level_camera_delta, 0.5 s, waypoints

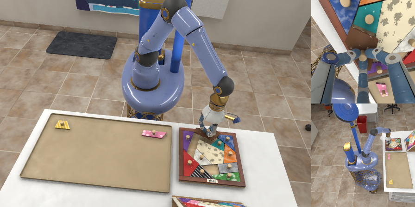R 284 812 643, 0 100 -2, -82 -1 -58, 8, tips 0 -14 145, 11 6 146, -9 5 146. Base. Camera 1788, 5 72 70, 100 -7 0

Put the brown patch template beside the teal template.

R500514501501500500492t500511494i486492492m515491490 B500500500
